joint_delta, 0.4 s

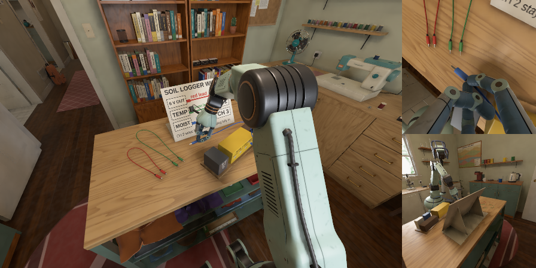R joints 20 25 83 27 71 63, 506 -84 922, 2 39 -92, -6 -92 -39, 12, tips 0 28 100, 6 1 143, -7 1 144. Torso joints 155. Base. Camera 55 168 1413, 65 -38 -66, -51 -86 0

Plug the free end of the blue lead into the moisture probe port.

R597488485518539507488t500500500i491499495m508500496 B500500500
